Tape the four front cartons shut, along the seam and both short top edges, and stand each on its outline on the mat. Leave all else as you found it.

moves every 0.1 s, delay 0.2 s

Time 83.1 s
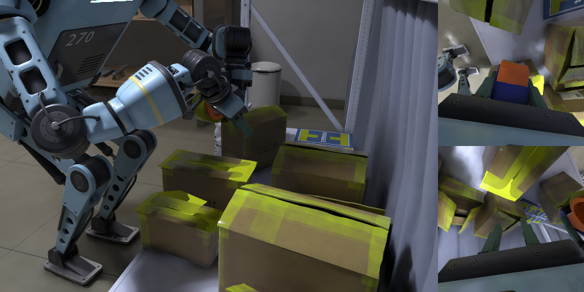C523 R517584467547580537450490586037e422566417 L506589517492598480567491427058e493553599

R528504514 L488497520499510500500
hold
hold
hold
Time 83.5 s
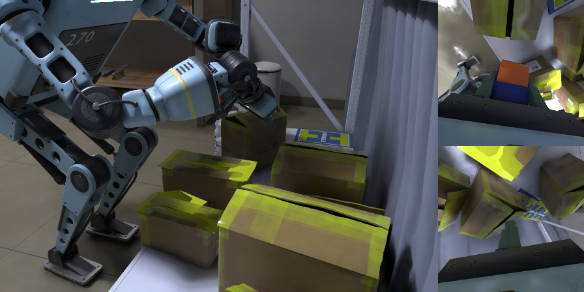C523 R533586475545579541448486584000e438560428 L499587528490597479552488415058e488547614

hold
R500501500
B500501501
B498506503
B496513507
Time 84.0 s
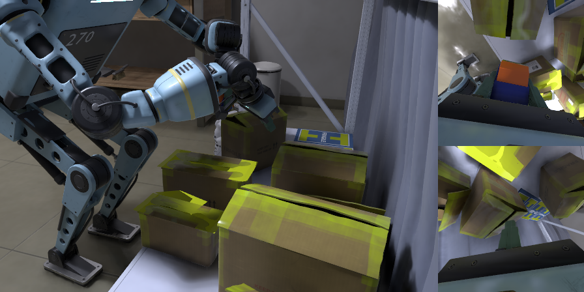C523 R533586475546579541448486584000e438560428 L499587528490597480552488416058e488547613

B495520511
B494525514
B493529515
B491532517
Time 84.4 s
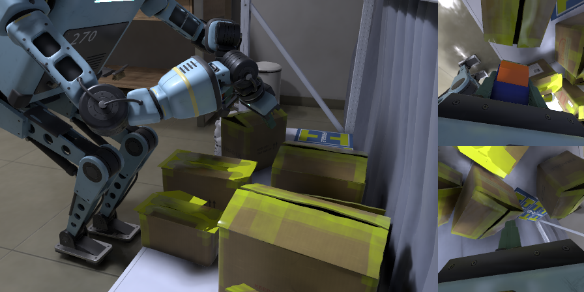C523 R535586483545579542447486583000e440560434 L500587535490597480554488417058e487547621

B491533518
B491533518
B492531517
B493528515
